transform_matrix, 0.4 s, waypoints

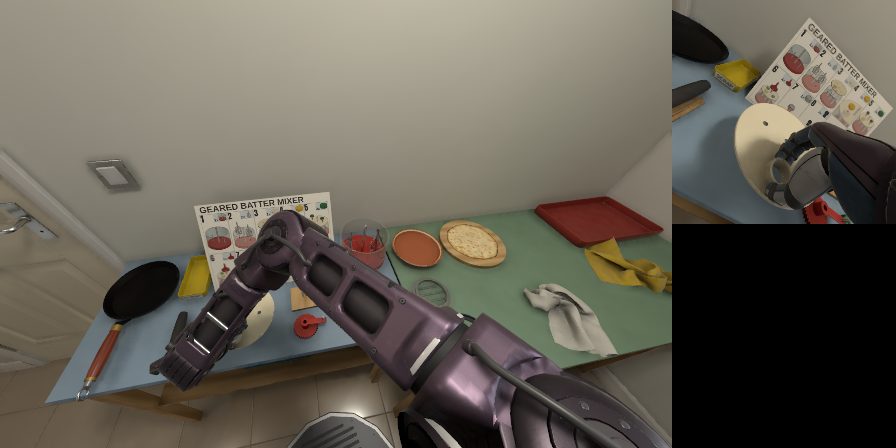R 413 138 114, 3 0 -100, 95 -31 3, 27, tips 13 19 104, 20 58 105, 5 59 106, -9 36 47, -18 35 43. Base. Head -21 44. Camera 128 -29 704, 67 -26 -70, -36 -93 0
matrix: 0.307 0.951 0.026 0.413 0.952 -0.307 -0.004 0.138 0.004 0.026 -1.000 0.114; gripper: 0.027; thumb: 0.013 0.019 0.104; index: 0.020 0.058 0.105; middle: 0.005 0.059 0.106; ring: -0.009 0.036 0.047; little: -0.018 0.035 0.043
base: 0.000 0.000 0.000
head: -0.363 0.769

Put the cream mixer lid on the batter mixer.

matrix: 0.287 0.957 0.036 0.422 0.958 -0.287 -0.005 0.003 0.006 0.036 -0.999 0.196; gripper: 0.012; thumb: 0.014 0.036 0.100; index: 0.019 0.049 0.103; middle: 0.005 0.048 0.102; ring: -0.009 0.035 0.047
